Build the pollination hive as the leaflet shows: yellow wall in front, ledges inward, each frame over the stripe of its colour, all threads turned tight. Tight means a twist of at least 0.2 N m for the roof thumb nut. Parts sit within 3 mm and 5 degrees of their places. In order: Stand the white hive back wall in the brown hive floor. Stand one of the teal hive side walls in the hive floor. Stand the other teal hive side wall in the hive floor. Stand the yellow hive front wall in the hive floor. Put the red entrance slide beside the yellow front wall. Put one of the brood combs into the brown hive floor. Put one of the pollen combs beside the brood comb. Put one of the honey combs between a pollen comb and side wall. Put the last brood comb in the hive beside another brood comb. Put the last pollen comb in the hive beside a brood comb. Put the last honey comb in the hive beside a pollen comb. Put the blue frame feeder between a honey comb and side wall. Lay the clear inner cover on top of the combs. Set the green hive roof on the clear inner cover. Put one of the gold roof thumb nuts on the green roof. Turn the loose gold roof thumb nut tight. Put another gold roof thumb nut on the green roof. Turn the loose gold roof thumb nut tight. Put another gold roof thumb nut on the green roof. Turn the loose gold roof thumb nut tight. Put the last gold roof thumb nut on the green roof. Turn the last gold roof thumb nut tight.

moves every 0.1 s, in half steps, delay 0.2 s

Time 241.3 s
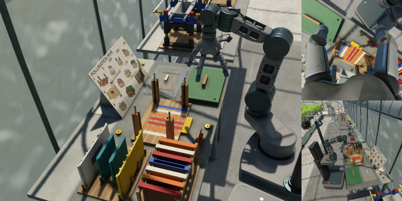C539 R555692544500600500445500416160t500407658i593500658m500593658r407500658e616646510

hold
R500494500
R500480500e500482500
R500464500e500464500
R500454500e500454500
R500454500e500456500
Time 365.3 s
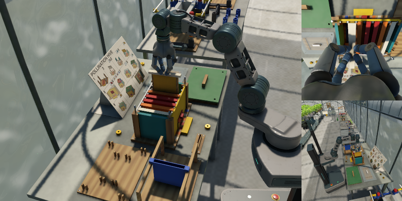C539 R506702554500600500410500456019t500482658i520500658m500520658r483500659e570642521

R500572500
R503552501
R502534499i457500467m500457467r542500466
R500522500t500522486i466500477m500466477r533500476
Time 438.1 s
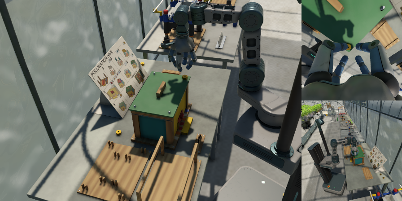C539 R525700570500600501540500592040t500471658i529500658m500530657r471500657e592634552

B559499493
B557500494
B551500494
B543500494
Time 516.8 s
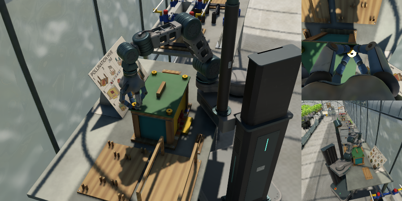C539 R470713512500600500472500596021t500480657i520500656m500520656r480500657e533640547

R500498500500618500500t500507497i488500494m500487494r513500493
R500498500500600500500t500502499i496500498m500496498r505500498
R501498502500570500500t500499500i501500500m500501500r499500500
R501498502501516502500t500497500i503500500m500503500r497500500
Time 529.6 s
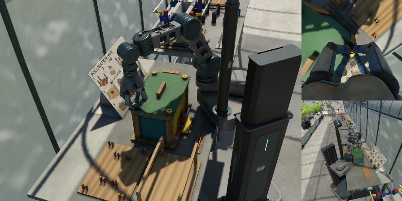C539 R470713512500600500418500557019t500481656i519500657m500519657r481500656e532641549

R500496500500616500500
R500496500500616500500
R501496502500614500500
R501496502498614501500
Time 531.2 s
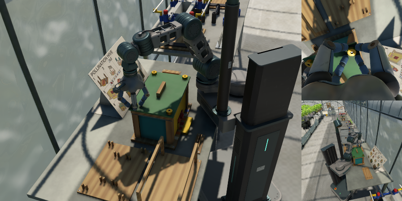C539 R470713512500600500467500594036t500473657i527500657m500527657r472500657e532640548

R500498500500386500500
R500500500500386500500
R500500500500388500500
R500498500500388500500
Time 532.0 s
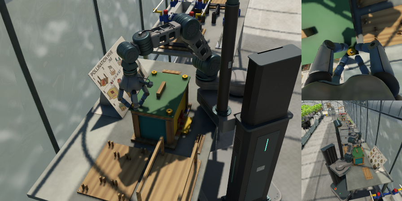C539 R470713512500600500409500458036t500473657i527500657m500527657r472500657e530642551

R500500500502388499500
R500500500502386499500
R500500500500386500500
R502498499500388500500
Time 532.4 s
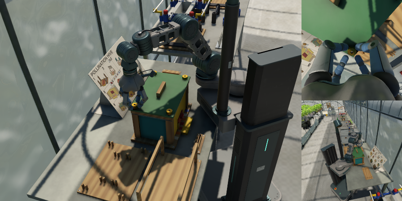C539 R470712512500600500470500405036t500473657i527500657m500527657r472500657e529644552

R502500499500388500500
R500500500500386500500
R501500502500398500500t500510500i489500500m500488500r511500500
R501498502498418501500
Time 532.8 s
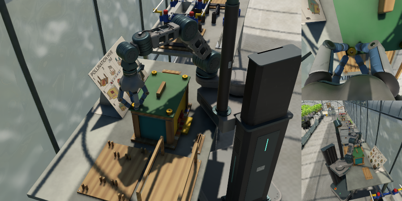C539 R470712511500600500550500413036t500473657i527500657m500527657r472500657e529645553

R502498499498446501500t500511500i489500500m500488500r511500500
R500500500500476500500t500505498i494500497m500493496r506500497
Rt500514491i478500486m500476485r522500486
Rt500523484i464500473m500462471r536500473
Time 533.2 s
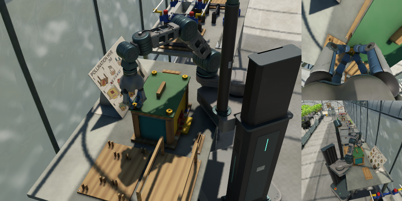C539 R470712512500600500587500450021t500480658i520500658m500520659r479500659e529645554

R500500500t500525483i463500471m500461470r537500472
R498504501500516500500t500519488i469500477m500469477r530500478
R500504500500544500500m500468476r531500477
R500504500500572500500t500520487i468500476m500467475r532500476
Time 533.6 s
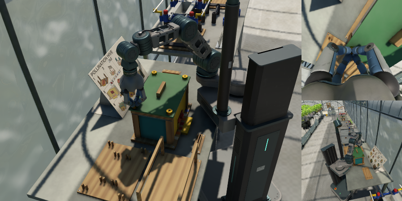C539 R470712512500600500586500450008t500486654i514500654m500513654r486500654e529645554

R500504500500588500500t500521487i467500475m500466474r533500475
R500504500500596500500t500521486i466500474m500466473r533500474
R500504500500598500500
R500504500502598499500
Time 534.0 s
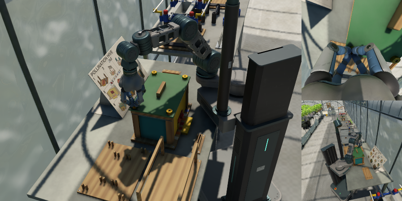C539 R470712512500600499550500413008t500486654i514500654m500513654r486500654e529644553

R500504500502598499500
R501504502500598500500
R501504502500600500500
R501504502500600500500
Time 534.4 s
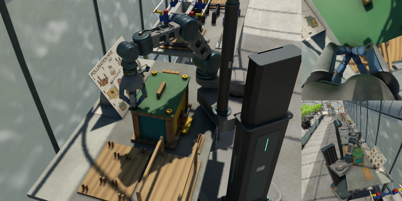C539 R470712511500600500482500402008t500486654i513500654m500513654r486500654e530643552

R501504502500598500500
R501504502499592498500
R501504502501584497500
R500504500502574499500
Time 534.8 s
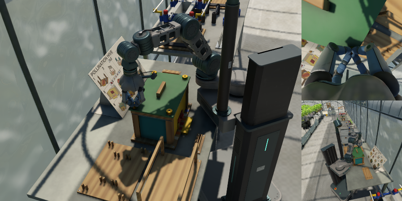C539 R470712512499600500423499437008t500486654i513500654m500513654r486500654e530642552

R501504502500564500500
R501504502500558500500
R500504500500556500500
R500504500500556500500
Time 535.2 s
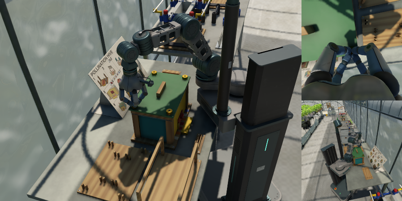C539 R470712512500600500402499482008t500486654i513500654m500513654r486500654e531642551

R500502500499556498500
R500502500499556498500
R500502500500556500500
R502502499500556500500
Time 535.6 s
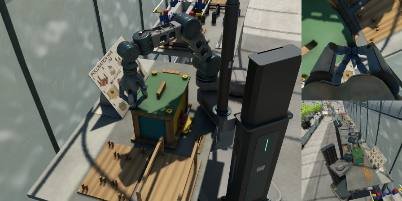C539 R470712512500600500402500522008t500486654i513500654m500513654r486500654e531641550

R500502500500558500500
R500502500500558500500
R500502500500556500500
R500502500499556498500
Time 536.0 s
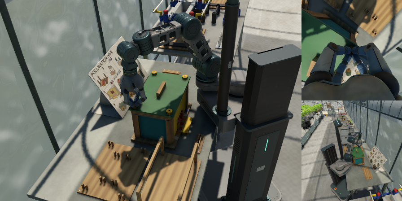C539 R470712512500600500419500558008t500486654i513500654m500513654r486500654e532641549

R500502500500558500500
R502502499500550500500
R500500500500494500500
hold
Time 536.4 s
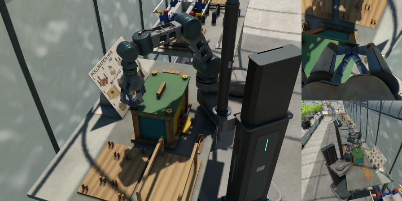C539 R470712512500600500446500584008t500486654i513500654m500513654r486500654e532640548

hold
hold
hold
R500500500500510500500
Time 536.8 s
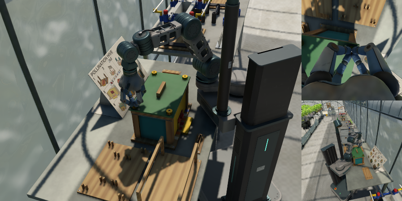C539 R470712512500600500441500581008t500486654i513500654m500513654r486500654e532640548

R500500500500520500500
R500500500500526500500
R500500500500528500500
R500500500500520500500
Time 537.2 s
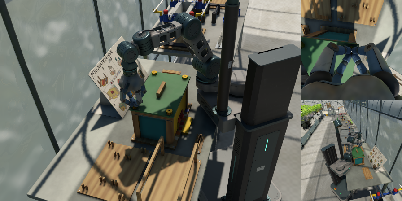C539 R470712512500600500448500586008t500486654i513500654m500513654r486500654e532640548

hold
R500500500500506500500
hold
Ri467500474
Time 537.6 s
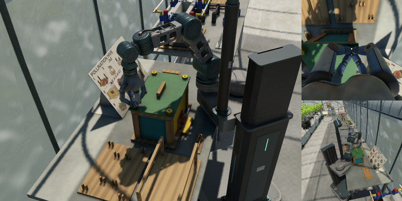C539 R470712512500600500456500590008t500486654i513500654m500513654r486500654e532640548

Rt500514492i476500483m500475483r524500484
Rt500500499i495500496m500495496r505500496
Rt500489504i511500503m500511503r490500503
Rt500487504i514500504m500514504r487500504
Rt500486504i515500504m500515504r485500504
Rt500494502i507500502m500508502r492500502
Rt500499500m500502500r498500500
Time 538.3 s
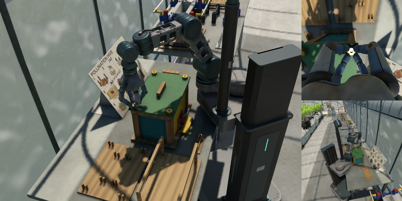C539 R470712512500600500458500591031t500474657i524500657m500524657r476500657e532640548

R502496499t500495500i506500500m500506500r494500500
R500484500t500488500i513500500m500513500r488500500
R498466501t500489500r488500500
R493442503
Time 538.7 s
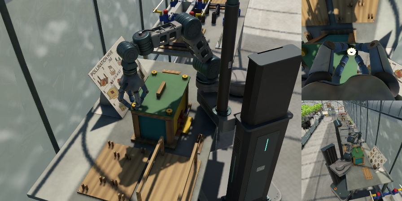C539 R470711512500600500458500591044t500468658i531500658m500531658r469500657e532640548

R487422505
R487408505
R496406502
R519420494
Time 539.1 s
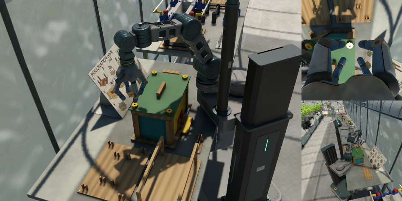C539 R468695512500600500458500591059t500461658i540500658m500539658r461500657e531641546

R544442486
R563476479
R566506477
R546524486
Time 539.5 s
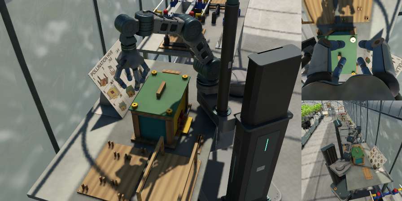C539 R475683510500600500458500591060t500461658i540500658m500540658r461500657e535639545

R523530493
R506522500
hold
hold
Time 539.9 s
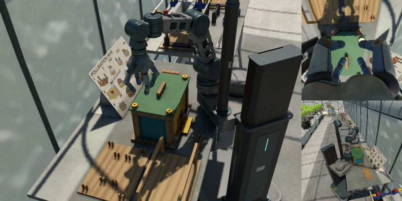C539 R482688508500600501458499591060t500461658i540500658m500540658r461500657e540637547

hold
hold
hold
hold
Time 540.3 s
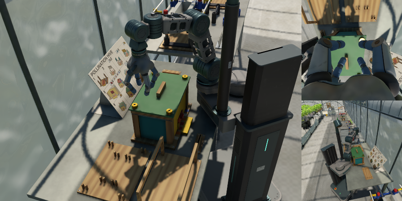C539 R482688508500600500458500591060t500461658i540500658m500540658r461500657e541637547

hold
hold
hold
hold
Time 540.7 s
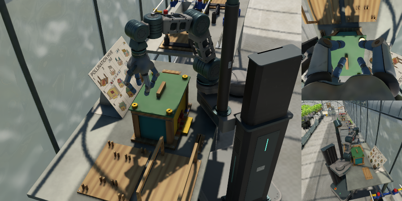C539 R482688508500600500458500591060t500461658i540500658m500540658r461500657e541637547

hold
hold
hold
hold
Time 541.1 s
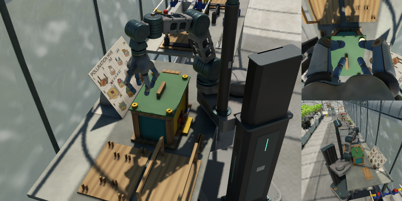C539 R482688508500600500458500591060t500461658i540500658m500540658r461500657e541637547

done
